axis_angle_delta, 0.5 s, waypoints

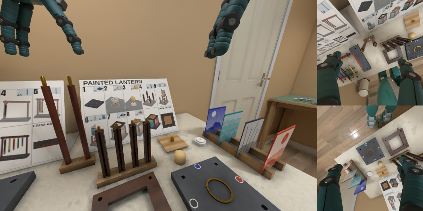R 350 -124 327, 0 0 -100, 0 100 0, 126, tips 0 -75 146, 12 74 147, -12 74 147. L 447 283 347, 0 -1 -100, 0 -100 1, 126, tips 0 75 145, 12 -74 147, -12 -74 147. Base. Camera 201 9 292, 95 7 -29, 8 -100 0

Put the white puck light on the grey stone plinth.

right position: -0.1 -0.1 0.0; rotation: 0.90 -0.44 0.03 0.1
left position: -0.1 -0.1 0.1; rotation: 0.62 -0.78 0.05 0.1
base: 1.4 2.3 -1.4
